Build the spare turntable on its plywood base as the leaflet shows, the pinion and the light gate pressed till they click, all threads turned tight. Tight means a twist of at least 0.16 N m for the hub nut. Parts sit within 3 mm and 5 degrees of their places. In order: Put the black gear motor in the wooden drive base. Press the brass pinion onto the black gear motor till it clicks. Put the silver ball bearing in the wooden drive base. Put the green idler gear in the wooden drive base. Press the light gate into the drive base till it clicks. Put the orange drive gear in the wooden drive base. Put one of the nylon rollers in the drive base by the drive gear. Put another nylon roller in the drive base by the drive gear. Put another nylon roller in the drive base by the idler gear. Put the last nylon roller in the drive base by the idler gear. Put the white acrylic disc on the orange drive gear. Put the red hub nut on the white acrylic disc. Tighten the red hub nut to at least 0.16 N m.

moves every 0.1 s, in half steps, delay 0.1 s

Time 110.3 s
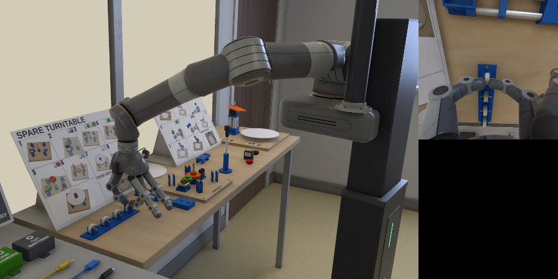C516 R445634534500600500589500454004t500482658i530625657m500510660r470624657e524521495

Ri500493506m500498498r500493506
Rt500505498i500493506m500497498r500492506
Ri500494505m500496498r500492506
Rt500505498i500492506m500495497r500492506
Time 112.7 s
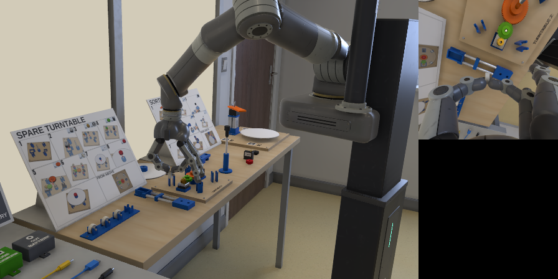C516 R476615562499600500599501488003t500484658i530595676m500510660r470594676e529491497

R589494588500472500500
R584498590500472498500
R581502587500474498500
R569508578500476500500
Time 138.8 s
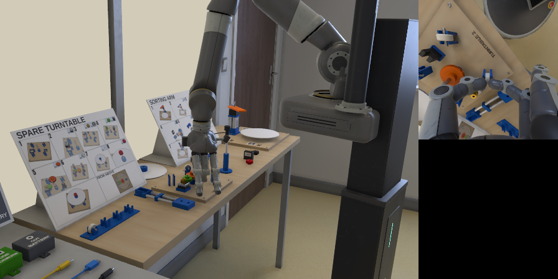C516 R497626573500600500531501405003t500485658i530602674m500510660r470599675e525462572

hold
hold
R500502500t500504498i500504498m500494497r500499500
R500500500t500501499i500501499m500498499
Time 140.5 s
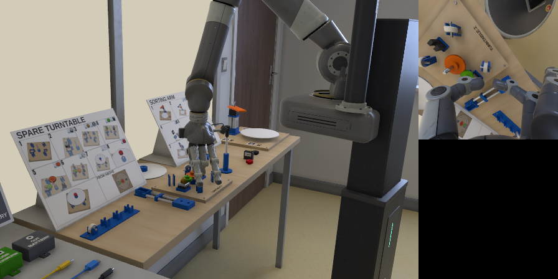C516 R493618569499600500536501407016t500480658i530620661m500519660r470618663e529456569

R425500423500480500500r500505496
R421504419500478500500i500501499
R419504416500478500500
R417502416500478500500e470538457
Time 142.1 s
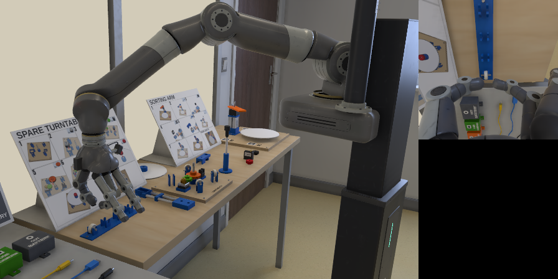C516 R428622501501600501587499450016t500480658i530624657m500519660r470625657e505505535

R493518493498494502500
R498508500
hold
hold
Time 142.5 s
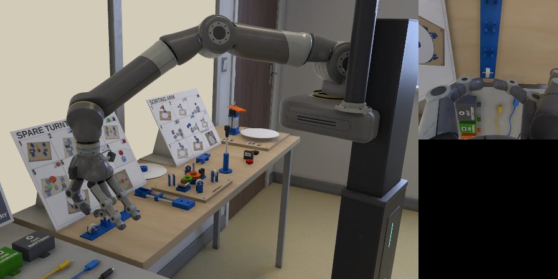C516 R426626500500600500589500454016t500480658i530624657m500519660r470625657e505508535

hold
hold
R500508500
R502516500
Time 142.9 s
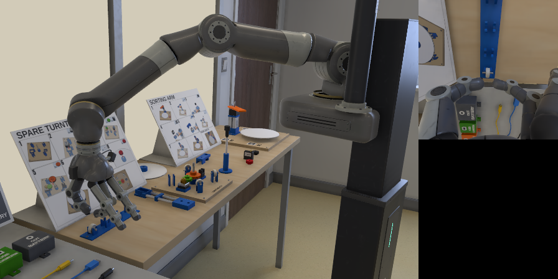C516 R426626500500600500589500454016t500480658i530624657m500519660r470625657e505508535

R502524498
R500524498
R500524500
R500520502
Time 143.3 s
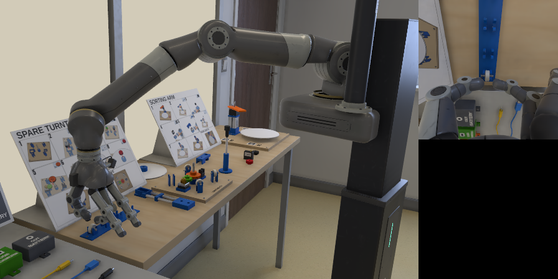C516 R427631500500600500589500454016t500480658i530624657m500519660r470625657e504512534

R500512500
R500508500
hold
hold
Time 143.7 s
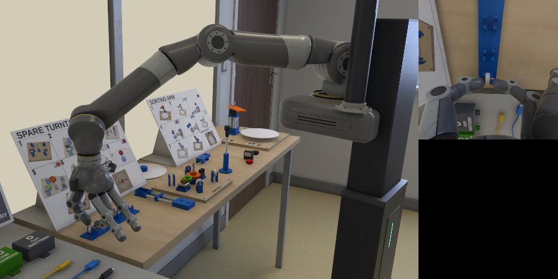C516 R426634500500600500589500454016t500480658i530624657m500519660r470625657e504514534

R502500500t500504500m500496500
Rt500505500m500495500
Rm500495500
Rt500504500m500495500
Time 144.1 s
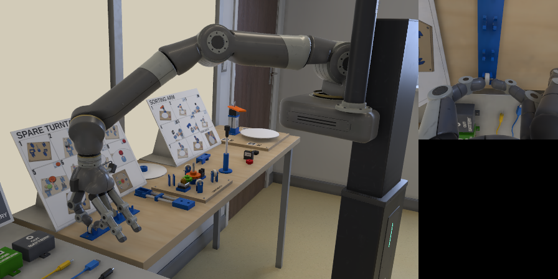C516 R427634500500600500589500454008t500484658i530624657m500514660r470625657e504514534

Rt500504500m500495500
Rt500499500m500495500
R500500500t500500499m500499499
Rt500501499i500498502m500497498r500498502
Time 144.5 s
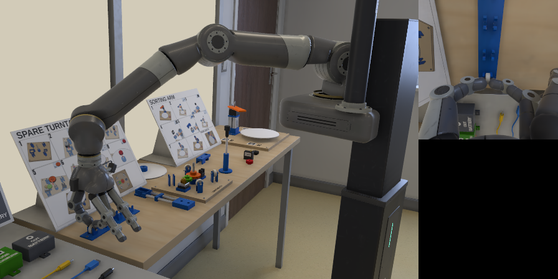C516 R427633500500600500589500454003t500485658i530624657m500511661r470625657e504514534

Rt500503498i500493506m500497497r500495505
Ri500493506r500493506
Rt500504498i500492506m500495497r500494505
Ri500492506m500494497r500493505
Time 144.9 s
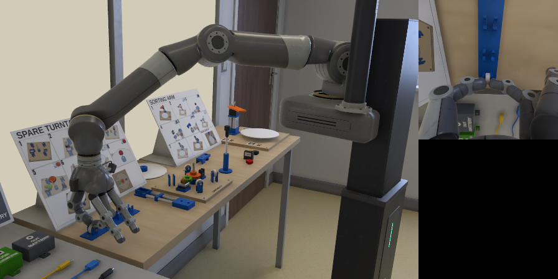C516 R426634500500600500589500454003t500485658i530619662m500511660r470619662e504514534

Ri500492506r500492506
Rt500505498i500492505m500493497r500492506
R500496500i500492505r500492505
R500492500i500492505r500493504
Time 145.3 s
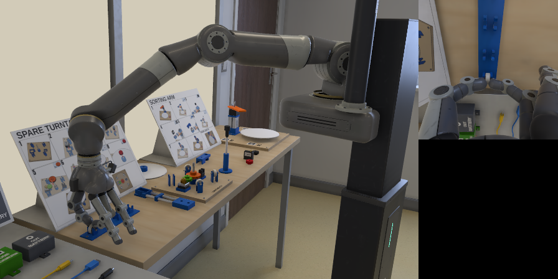C516 R426634500500600500589500454003t500485658i530608669m500511660r470611668e504514534

R502484500i500492505r500495503
R502476500i500493504m500492496r500493504
R500470500
R500466502500502500500
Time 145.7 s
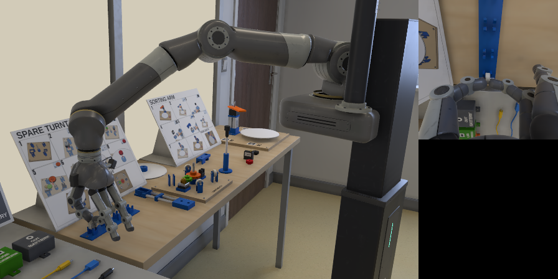C516 R427630500500600500589500454003t500485658i530600675m500511660r470602673e504511534

R503462506500510500500
R507458515500520500500i500498500r500498501
R519464536500534500500
R531470557500546498500i500498501r500498501
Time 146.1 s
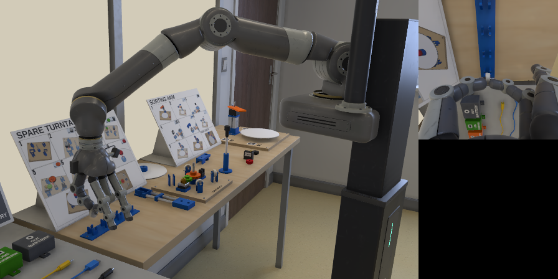C516 R428621503499600500581500441003t500485658i530597675m500511660r470599675e506499537

R541480578500554498500i500498501
R548490591500558500500e519430534
R551494599500562498500e521436532
R553494599500566498500
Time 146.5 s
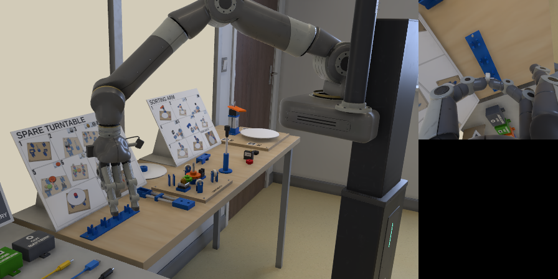C516 R437618520499600500552500415003t500485658i530595676m500511660r470598675e509487543

R553496601500570498500
R555496601500572498500
R553494601500574498500
R553494599500574500500
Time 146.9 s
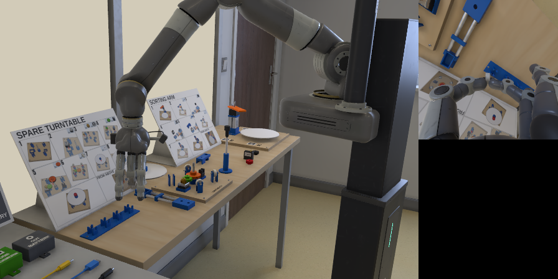C516 R450617545500600500493499400003t500485658i530595676m500511660r470598675e515473553

R553496599500572500500
R553496601500572498500
R553496599500570498500e518476524
R552496595500566498500
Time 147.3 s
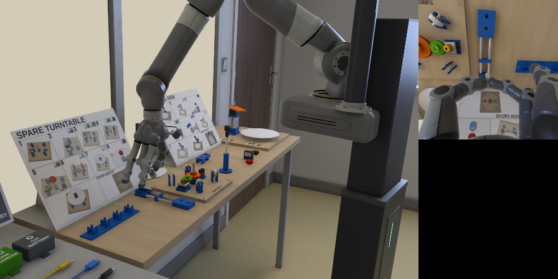C516 R462616567499600499441499419003t500485658i530595676m500511660r470598675e519467559

R547498586500562498500
R540504574500558498500
R529512555502550498500
R519518538502544500500
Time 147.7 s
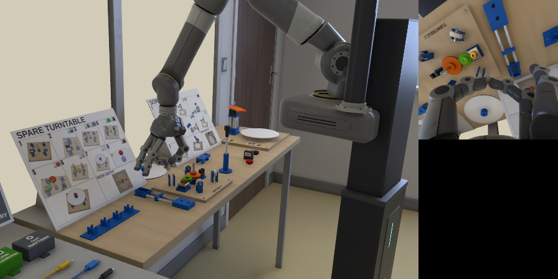C516 R470617584500600500412500453003t500485658i530595676m500511660r470598675e521465564

R510518519500532500500
R505514509500518500500
R502508502500508500500
hold
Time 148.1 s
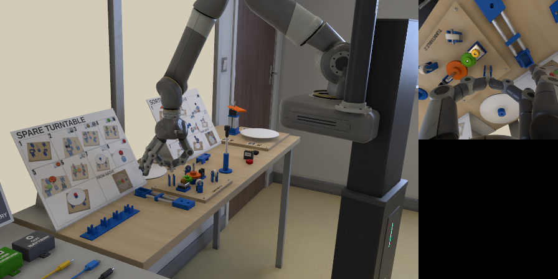C516 R471620587500600500405500469003t500485658i530595676m500511660r470598675e520467565

hold
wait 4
R500502500
R500504500
R500508500
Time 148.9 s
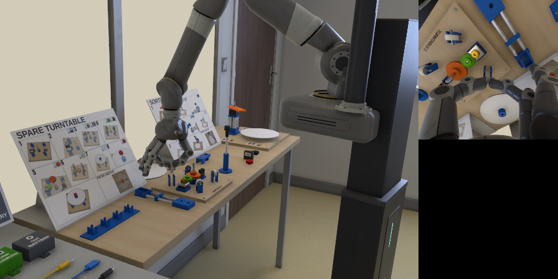C516 R471620586500600500405500469003t500485658i530595676m500511660r470598675e519467565

R500510500
R500510500
R500510500
R502512500
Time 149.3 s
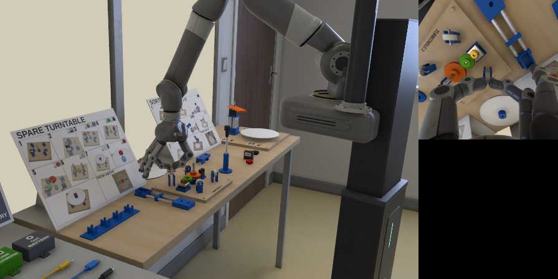C516 R471622586500600500405500469003t500485658i530595676m500511660r470598675e518469566

R500512500
R500510502
R500510502
R500512500
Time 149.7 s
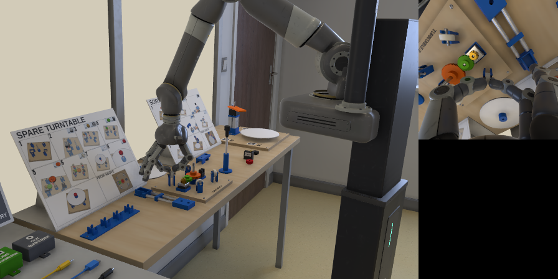C516 R471625587500600500405500469003t500485658i530595676m500511660r470598675e517471566

R500512500
R500510500
hold
hold
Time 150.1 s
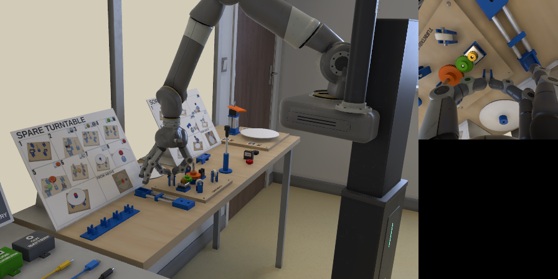C516 R471627586500600500405500469003t500485658i530595676m500511660r470598675e516472567

Rt500503498m500494497r500499500
R502500500t500501499m500498499r500499500
Rt500499500m500501500r500501500
R500500500t500497500m500503500r500501500
Rt500496500m500504500
Rt500496500i500504498m500505500r500503498
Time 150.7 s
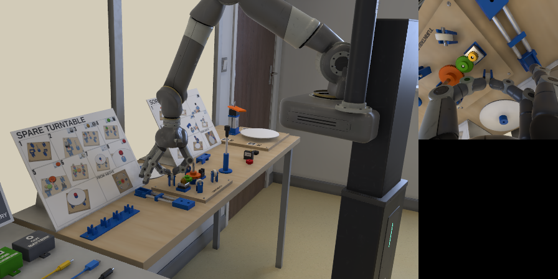C516 R471627586500600500405500469007t500483658i530595676m500513660r470598675e516472567

R500494500i500516491m500504500r500514492
R500490500t500499500i500520489r500520487
R500482500i500520488r500518487
R500474502500498500500t500497500i500514489m500504500r500513490
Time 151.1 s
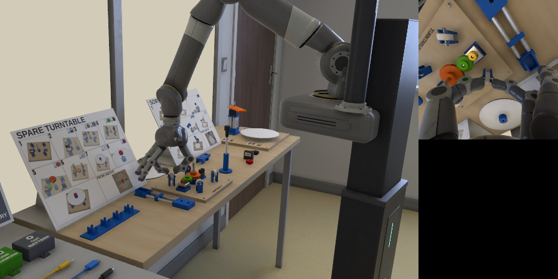C516 R471625586500600500405500469013t500481658i530615665m500517660r470616664e517470566

R500462504500484500500t500488500i500508493m500512500r500508493
R495456512500468500500t500488500m500512500r500505496
R485454529500448500500i500508493e520478522
R472454548500430500500
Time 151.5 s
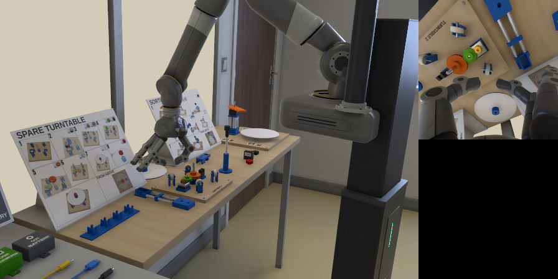C516 R470617588499600500412499453033t500471658i530619662m500527660r470624657e521466568

R458460571500418498500i500505496
R450472590500412498500
R443488595500410500500
R438500593500408500500
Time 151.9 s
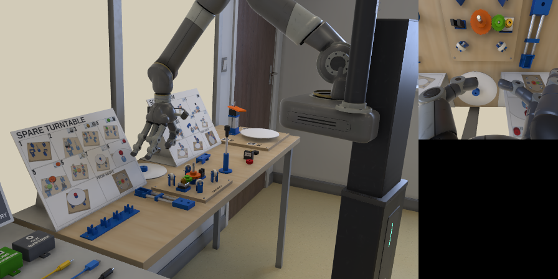C516 R459609607500600500466500406038t500468658i530624657m500530660r470625657e523468585

R434518585500410500500e482570569
R433534576500412502500e477584560
R440548561500416502500
R454556546502422502500
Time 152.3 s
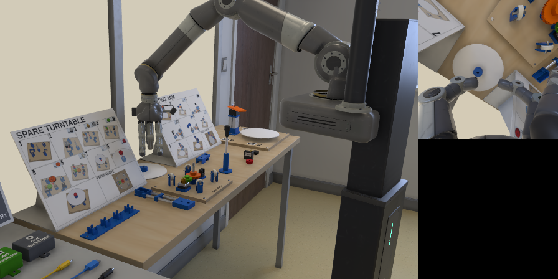C516 R445616624501600499533499406038t500468658i530624657m500530660r470624657e518487599

R471556528502434502500
R485550513502448502500
R494536503502470504500
R496524500500490502500
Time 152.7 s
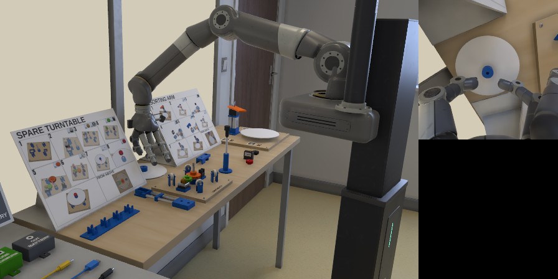C516 R440626628500600500567500426038t500468658i530624657m500530660r470624657e516499604

R500512500
hold
hold
hold
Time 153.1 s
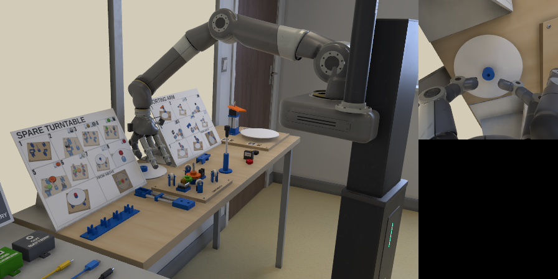C516 R440628628500600500568500426038t500468658i530624657m500530660r470624657e516500604

hold
R500508498
R500516496
R502522498
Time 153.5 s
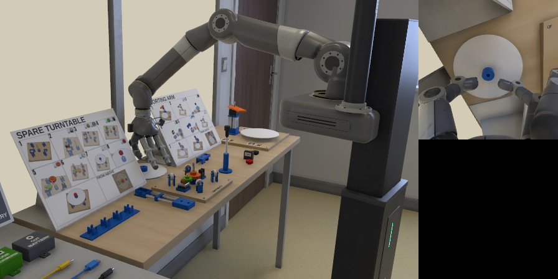C516 R440630628500600500567500426038t500468658i530624657m500530660r470624657e516501604

R502526498
R502524500
R500520500
R500514500
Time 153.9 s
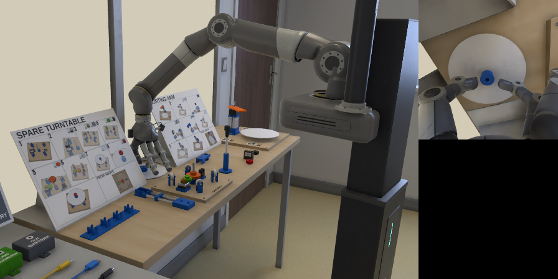C516 R441634628500600500567500426038t500468658i530624657m500530660r470624657e515504604

R500510500
hold
hold
Rt500505500m500496500
Rt500506500m500495500
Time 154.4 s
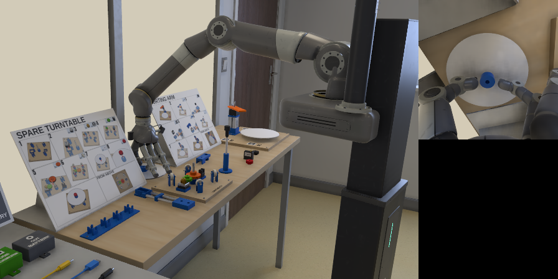C516 R441636628500600500567500426038t500468658i530624657m500530660r470624657e515506604

Rm500495500
Rm500495500
Rt500502500m500495500
Rt500497500m500495500
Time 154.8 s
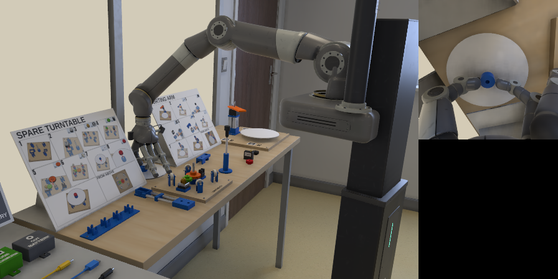C516 R440636628500600500567500426027t500474658i530624657m500523660r470624657e515506604

Rm500495500
Rt500500499m500498499
Rt500504499i500497502m500496498r500498502
Ri500496504r500496503
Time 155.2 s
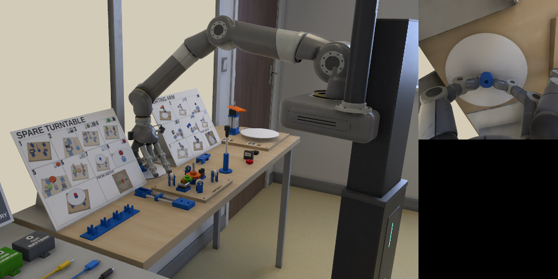C516 R441636628500600500567500426024t500472658i530624657m500519660r470624657e515506604

Rt500505499i500494505m500495498r500495504
Rt500506498i500492506m500494497r500496504
Rm500493497r500492506
Ri500493505m500492496r500493505
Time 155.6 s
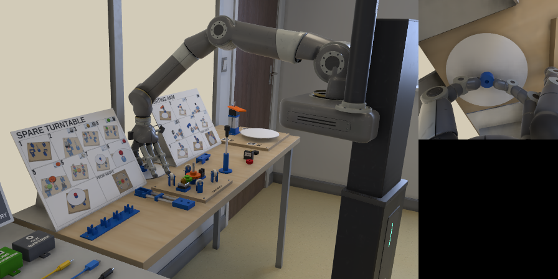C516 R440636628500600500567500426024t500473658i530616664m500520660r470620661e515506604

R500496498t500507497i500492505m500491496r500497502
R500490498i500492505m500490495r500503498
R500480500t500508497i500493504m500489495r500504497
R502472502i500494504m500488494r500502498
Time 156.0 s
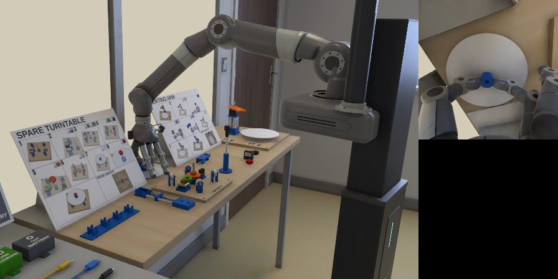C516 R440635627500600500567500426023t500473658i530607669m500520660r470611668e515505604

R502464502t500509496i500495503m500487494r500499500
R500454500i500495503r500495503
R502440498t500510495i500495503m500486493r500492505
R504424498500500500500i500495503m500485493r500492505
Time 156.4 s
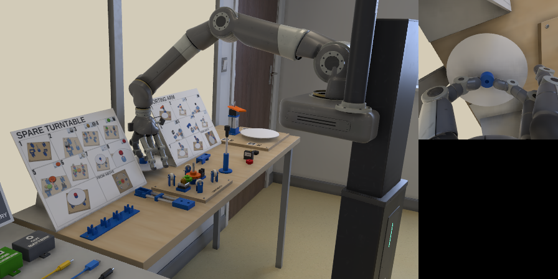C516 R441624628500600500567500426023t500474659i530601674m500520660r470608670e517496604

R508408499500502500500i500495502r500493504
R514396497500508500500
R522390496500528500500r500496502
R533392493498548498500i500499500r500496502e535414469
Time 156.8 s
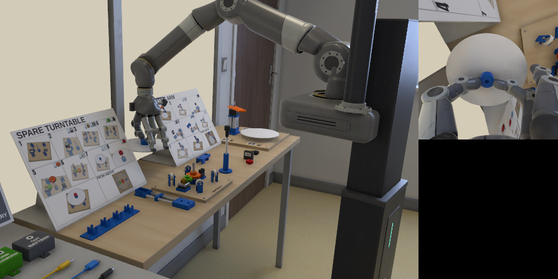C516 R444602627499600501560501420023t500474659i530595676m500520661r470601674e524479601

R544396484498560498500
R553404473498570498500
R562414459498578498500r500497501
R569426450500584498500
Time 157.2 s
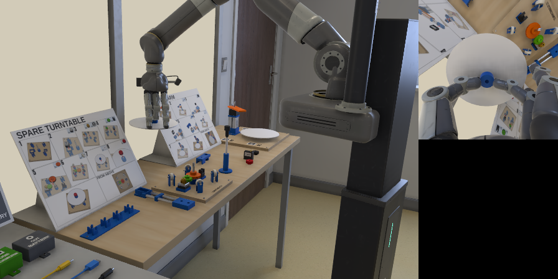C516 R453583623499600500520500402023t500474659i530595676m500520661r470598675e531464595

R576444438500590498500
R582466431498592498500
R585492429498592498500
R582512433498592498500
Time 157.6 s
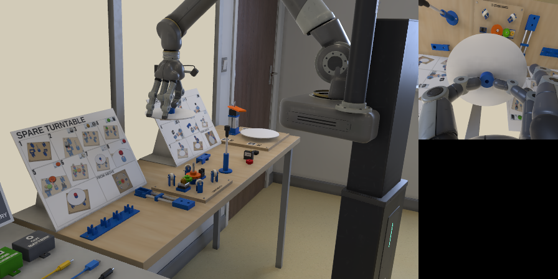C516 R473573607499600500445500416023t500474659i530595676m500520661r470596676e546444578

R572538438498590498500
R563562445498590498500e494496459
R548582460498588498500e469514467
R533596473500584498500
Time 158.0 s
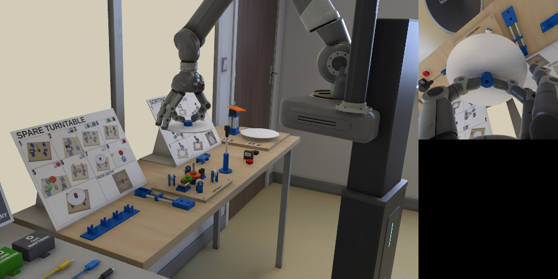C516 R486584596499600500407499463023t500474659i530595676m500520661r470596676e548441570

R522594484500580500500
R513584491500574500500
R506566497500566500500
R502550498500558502500
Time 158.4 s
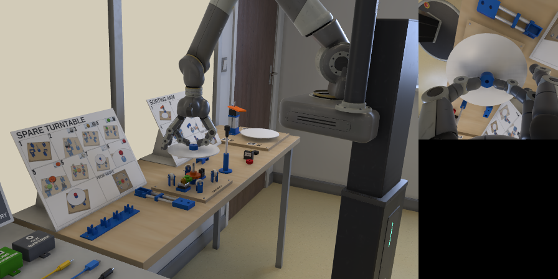C516 R490605593500600500404500528023t500474659i530595676m500520661r470596676e534451566

R500534498500538502500
R502520500500518500500
R500508500
hold
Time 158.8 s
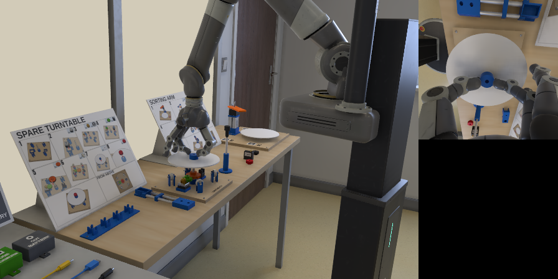C516 R490611593500600500411500546023t500474659i530595676m500520661r470596676e530455566

hold
R502498500500500502500
hold
hold
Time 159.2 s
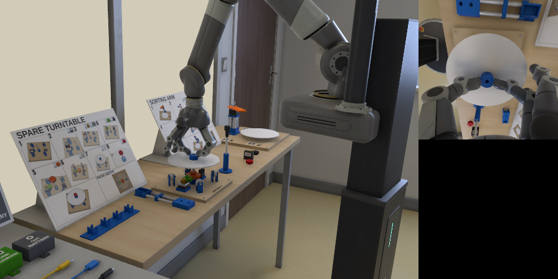C516 R490611593499600500411499546023t500474659i530595676m500520661r470596676e530455566

hold
R500500500
R500504500
R500508500500500502500
R500510500
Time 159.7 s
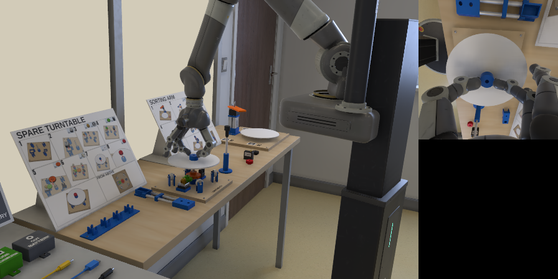C516 R490612593499600500411499546023t500474659i530595676m500520661r470596676e530455567

R500510500
R500510498
R500510500
R502510500
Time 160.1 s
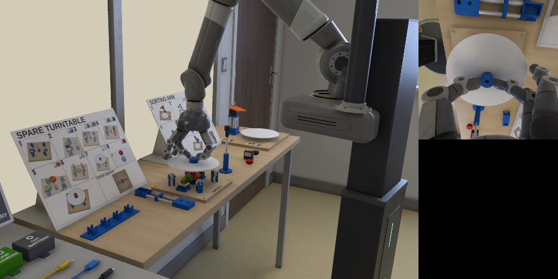C516 R490614593499600500411499546023t500474659i530595676m500520661r470596676e528457568

R502510500
R500510500
R500510500
R500510500
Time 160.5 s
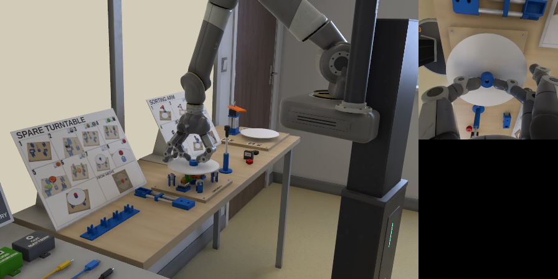C516 R490616593498600500411499546023t500474659i530595676m500520661r470596676e527458569

R500512500
R500510500
R500510500
R500510500
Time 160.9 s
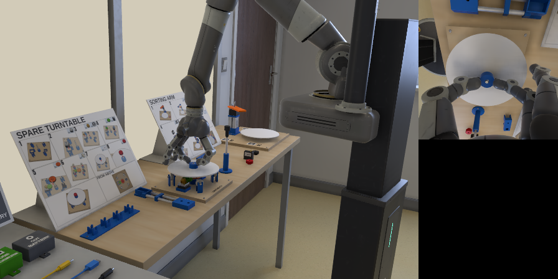C516 R490619593499600500411499546023t500474659i530595676m500520661r470596676e525460570

R500510500
R500510500
R502510500
hold
